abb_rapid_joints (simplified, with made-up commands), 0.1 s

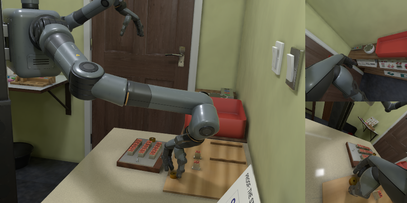R joints -5 67 6 66 102 -98 -115, 329 -603 35, 0 0 -100, 1 100 0, 37, tips 17 20 124, 26 73 125, 6 74 124, -13 40 67. L joints 66 60 -37 116 62 -98 60, 588 148 414, 0 0 -100, -100 0 0, 96, tips 17 13 122, 29 -106 123, 6 -107 125, -18 -107 121. Torso joints 670. Camera -250 -1318 506, 54 80 -26, 83 -55 5
T_ROB_R: MoveAbsJ [-5.2,67.5,5.8,66.4,102.3,-97.8,-115.2], v10, fine, tool0;
T_ROB_R: g_MoveTo 36.7;
T_ROB_R: Set_thumb [17.0,20.2,123.6];
T_ROB_R: Set_index [25.9,73.4,124.8];
T_ROB_R: Set_middle [5.6,73.6,124.4];
T_ROB_R: Set_ring [-13.1,39.8,67.0];
T_ROB_L: MoveAbsJ [66.5,59.5,-36.8,116.3,62.3,-97.9,59.7], v10, fine, tool0;
T_ROB_L: g_MoveTo 96.0;
T_ROB_L: Set_thumb [16.9,12.7,122.0];
T_ROB_L: Set_index [29.1,-106.0,123.5];
T_ROB_L: Set_middle [5.6,-106.9,124.6];
T_ROB_L: Set_ring [-18.0,-107.0,121.0];
Set_torso [669.6];

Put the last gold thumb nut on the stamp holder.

T_ROB_R: MoveAbsJ [-4.5,66.9,5.2,65.5,101.7,-97.5,-115.8], v40, fine, tool0;
T_ROB_R: g_MoveTo 36.9;
T_ROB_R: Set_thumb [17.1,20.0,123.6];
T_ROB_R: Set_index [25.8,73.5,124.8];
T_ROB_R: Set_middle [5.6,73.7,124.4];
T_ROB_R: Set_ring [-13.1,39.8,67.1];
